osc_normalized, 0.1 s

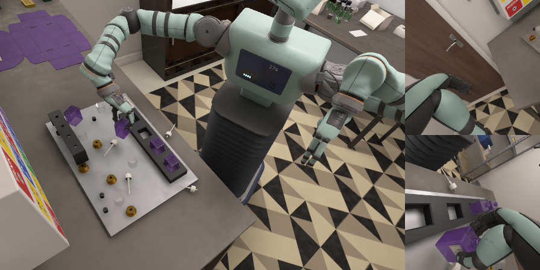R 487 -331 82, 26 3 -97, -11 99 0, 29, tips 13 18 104, 20 60 105, 5 60 105. L 413 226 311, 0 0 -100, -100 0 0, 81, tips 13 10 103, 18 -89 104, 3 -90 105. Base. Camera 905 119 784, -60 -22 -77, -49 86 14

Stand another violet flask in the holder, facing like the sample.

[-0.010, 0.015, 0.049, 0.001, 0.001, -0.121, 0.65, 0.000, 0.000, 0.000, 0.000, 0.000, 0.000, 0.000, 0.000, 0.000, 0.000, 0.000, 0.000, 0.000, 0.000, 0.000, -1.00, 0.000, 0.000, 0.000, 0.000, 0.000, 0.000, 0.000, 0.000, 0.000, 0.000, 0.000, 0.000]
